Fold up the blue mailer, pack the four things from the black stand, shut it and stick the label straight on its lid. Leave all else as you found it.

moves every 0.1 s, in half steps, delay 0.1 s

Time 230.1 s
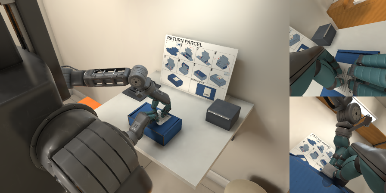C535 R499653420562546564528411537000t515542624i521553625m503553626r488549621e501642298 L508655431490600500401490495011t515468624i521443625m504441625r487440622e400610447

Li500497501
Rt502512496i500493497m501495497 Lt500495499i500499500
Rt501504499i500498499m500498499 Lt501491498i500502500m500501500
Rt500499500i500501500m500501500r500501500 Lt501492498
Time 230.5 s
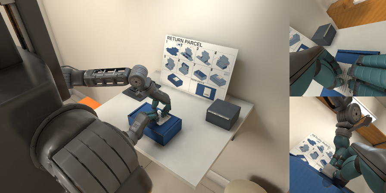C535 R499653420561546564528411536000t515542625i521553625m503553626r488549621e501642298 L508655431490600500401490495011t515468625i521443625m504441625r487440622e400610447

Rt500497500i500503500m500503500r500504500 Lt501493498i500501500
Rt500496500i500505500m500506500r500506500 Lt501497499r500506500
Rt499489499i500512500m500511499r500510500 Lt500501500i500498501m500498501
Rt499489498i500507500m500509499r500510501 Lt500502501i500497501m500497501
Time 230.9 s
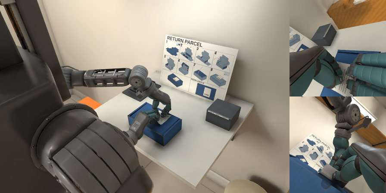C535 R499653420562546564528411536003t515538625i521556625m503556626r488552621e501642298 L509655431491600500401491495002t515462623i521446624m504444624r487441622e400610447

Rt499490498m501505499r500509501 Li500496501r500497500
Rt499494499m501501500 Lt500503501i500494502m500496502r500494500
Lt500504501i500493502m500495502
Lt500505502i500492503m500495503
